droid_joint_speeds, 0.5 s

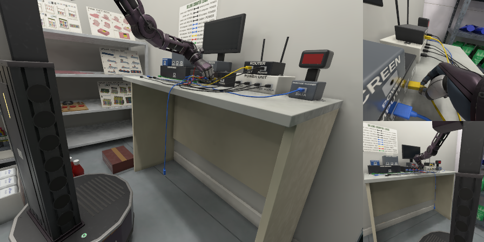R joints 34 6 14 49 -49 -70 125, 555 -403 887, 46 -25 -85, -48 -88 0, 0, tips 9 36 103, 14 50 105, 6 36 58, -8 34 52, -17 33 47. Torso joints 814. Base. Camera -299 -776 939, 80 51 -31, 55 -83 6

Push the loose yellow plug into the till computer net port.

[0.08, 0.02, -0.01, -0.15, -0.02, 0.04, 0.06, 1.00, -0.001, -0.014, 0.004, -0.001, 0.011, 0.005, 0.000, 0.002, -0.008, 0.000, 0.002, -0.006, -0.002, 0.002, -0.005, 0.000, 0.000, 0.000, 0.000]
